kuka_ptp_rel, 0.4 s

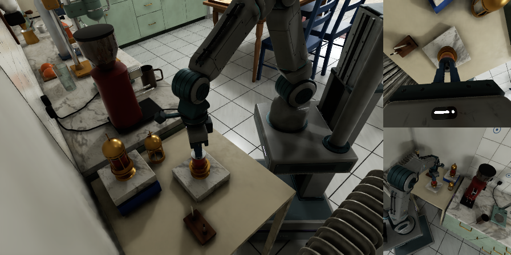R joints -14 18 29 103 -9 61 36, 424 290 935, 0 1 -100, 20 -98 -1, 12. Torso joints 389. Base. Camera 382 726 1441, 9 -73 -68, -100 -3 -9

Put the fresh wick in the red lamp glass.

PTP_REL {A1 -0.01, A2 -0.10, A3 0.03, A4 -0.20, A5 0.07, A6 0.30, A7 -0.02}
GRIP(30.2)
